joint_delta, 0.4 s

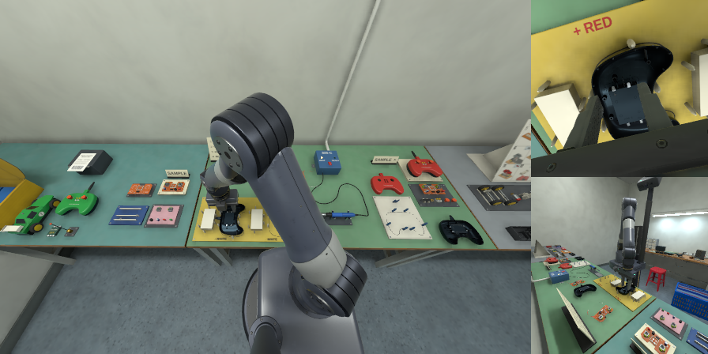R joints -49 44 97 0 40 47, 333 313 62, -1 -2 -100, 3 -100 1, 43. Torso joints 525. Base. Head 0 54. Camera 13 155 740, 58 0 -81, 0 -100 0

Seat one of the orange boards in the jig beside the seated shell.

R572564332498597371509 B500500500 E501500
